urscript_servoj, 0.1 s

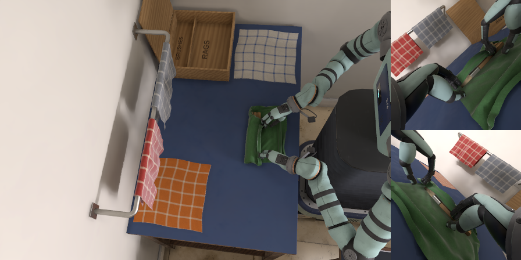R joints 14 23 -45 119 3 -62 64, 419 -21 25, 35 26 -90, 86 28 42, 13, tips 13 26 105, 18 52 105, 3 52 105. L joints 20 46 -53 126 0 -63 90, 421 111 25, 38 -23 -90, -89 19 -42, 13, tips 13 -27 104, 17 -53 105, 4 -52 105. Torso joints 237. Base. Camera 519 560 1364, 13 -37 -92, -99 -12 -9
servoj([0.2508, 0.4087, -0.7888, 2.0855, 0.0540, -1.0802, 1.1131]) # right
rq_move(213) # right
set_thumb([0.013, 0.026, 0.105]) # right
set_index([0.018, 0.052, 0.105]) # right
set_middle([0.003, 0.052, 0.105]) # right
servoj([0.3467, 0.8106, -0.9167, 2.1957, -0.0028, -1.0982, 1.5726]) # left
rq_move(213) # left
set_thumb([0.013, -0.027, 0.104]) # left
set_index([0.017, -0.053, 0.105]) # left
set_middle([0.004, -0.052, 0.105]) # left
set_torso([0.237])
set_base([0.000, 0.000, 0.0000])

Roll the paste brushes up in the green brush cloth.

servoj([0.2335, 0.4081, -0.7949, 2.0967, 0.0395, -1.0801, 1.1132]) # right
rq_move(214) # right
set_index([0.017, 0.053, 0.105]) # right
servoj([0.3287, 0.8109, -0.9186, 2.2073, -0.0180, -1.1010, 1.5739]) # left
rq_move(212) # left
set_thumb([0.013, -0.026, 0.105]) # left
set_index([0.017, -0.052, 0.105]) # left
set_base([0.000, 0.000, 0.0002])
